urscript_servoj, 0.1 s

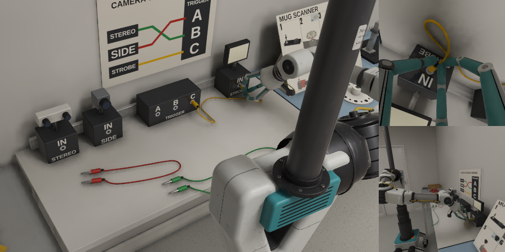R joints 53 70 -62 78 -102 39 91, 692 -466 48, 64 7 -76, -10 100 0, 2, tips 0 -15 199, 6 3 201, 0 0 199. Torso joints 369. Camera -354 414 995, 65 -41 -64, -48 -88 7
servoj([0.9198, 1.2152, -1.0756, 1.3665, -1.7738, 0.6781, 1.5906])
rq_move(252)
set_thumb([0.000, -0.015, 0.199])
set_index([0.006, 0.003, 0.201])
set_middle([0.000, 0.000, 0.199])
set_torso([0.369])

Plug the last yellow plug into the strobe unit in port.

servoj([0.9423, 1.1917, -1.0884, 1.3334, -1.7686, 0.6806, 1.5757])
rq_move(233)
set_thumb([0.000, 0.001, 0.193])
set_index([-0.017, -0.010, 0.189])
set_middle([0.020, -0.011, 0.189])
